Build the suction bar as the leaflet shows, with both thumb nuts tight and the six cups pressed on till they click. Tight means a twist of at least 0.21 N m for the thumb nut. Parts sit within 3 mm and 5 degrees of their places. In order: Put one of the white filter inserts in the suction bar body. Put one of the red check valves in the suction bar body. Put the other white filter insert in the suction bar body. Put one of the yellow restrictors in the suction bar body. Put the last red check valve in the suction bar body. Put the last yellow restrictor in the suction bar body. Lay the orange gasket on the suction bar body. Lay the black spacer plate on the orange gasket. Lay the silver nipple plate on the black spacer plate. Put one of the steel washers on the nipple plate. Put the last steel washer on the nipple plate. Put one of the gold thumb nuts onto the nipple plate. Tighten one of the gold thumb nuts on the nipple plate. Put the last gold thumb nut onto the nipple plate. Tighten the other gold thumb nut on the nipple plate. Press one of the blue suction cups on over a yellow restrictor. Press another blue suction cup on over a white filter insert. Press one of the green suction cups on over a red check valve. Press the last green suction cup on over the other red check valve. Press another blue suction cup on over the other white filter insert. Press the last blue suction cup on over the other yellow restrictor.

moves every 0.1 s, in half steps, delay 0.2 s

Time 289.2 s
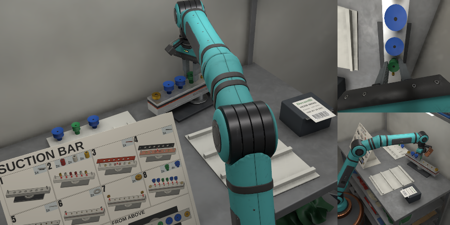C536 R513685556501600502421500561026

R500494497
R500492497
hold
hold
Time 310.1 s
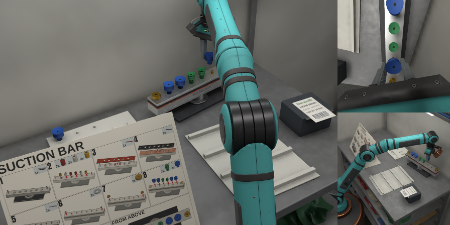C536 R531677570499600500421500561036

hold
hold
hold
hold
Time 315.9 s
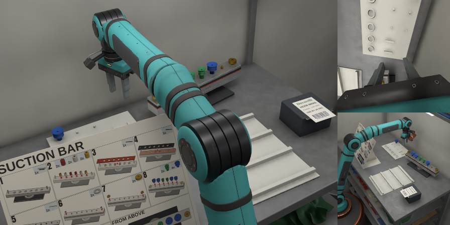C536 R449681524500600501423499564050

R349530446506502508500
R348534452508502509500
R351536456506502510500
R363540461506502510500
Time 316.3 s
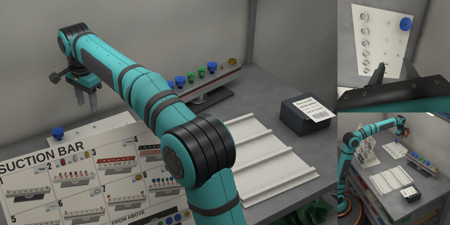C536 R424686515497600504424495564050

R400550472
R443556483
R478544493
R496522498
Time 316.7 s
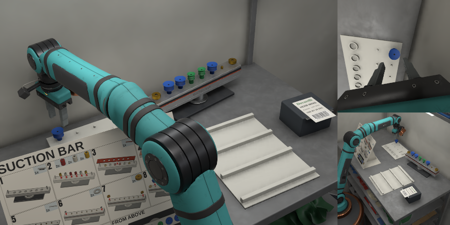C536 R405694510493600507425490565050

R502504499
hold
hold
hold
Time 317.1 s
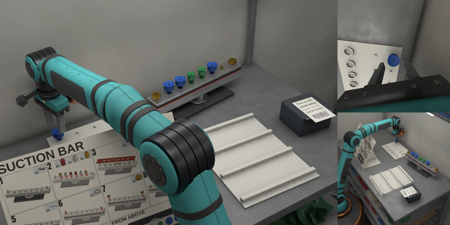C536 R404697510492599507425490565050

hold
R503498500
R504498502
hold
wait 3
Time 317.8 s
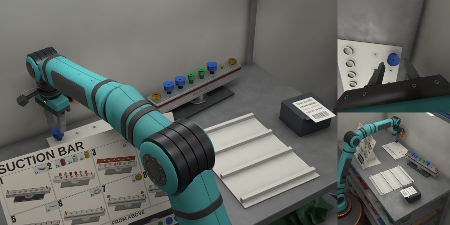C536 R405697510492599507425490565050

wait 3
R500512497
R500528497
R499542498
R502542499
R502530499
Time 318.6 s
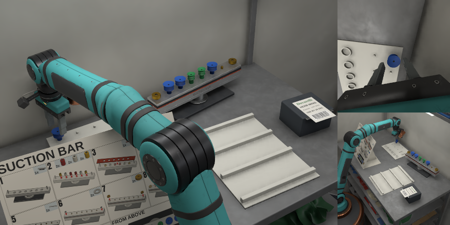C536 R404701510492599507425490565050

hold
hold
hold
hold
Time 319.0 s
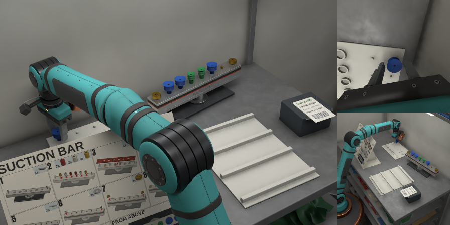C536 R405705510492599507425490565050

R502498499500500500460
R502498499500500500460
R502498499500500500460
R502498499500500500490
R502498499500500500490
R502498499500500500490
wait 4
R502468499
R504438499
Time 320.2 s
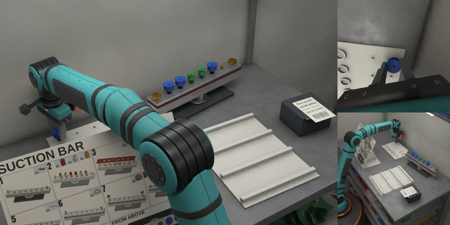C536 R405705510492599507425490565036

R515408503
R535398507
R574410518497498497500
R609424528495498494500
